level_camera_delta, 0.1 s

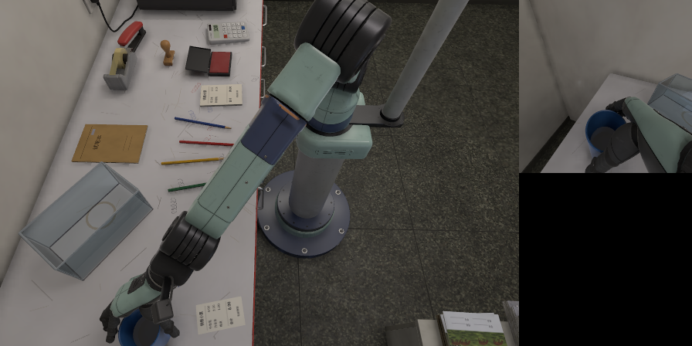R -218 653 26, 2 85 -53, -100 0 -4, 96, tips 15 -12 123, 21 106 124, 4 106 125, -13 107 122, -28 104 102. Camera 1529, 0 87 50, 100 0 0

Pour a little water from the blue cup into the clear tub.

R500501500
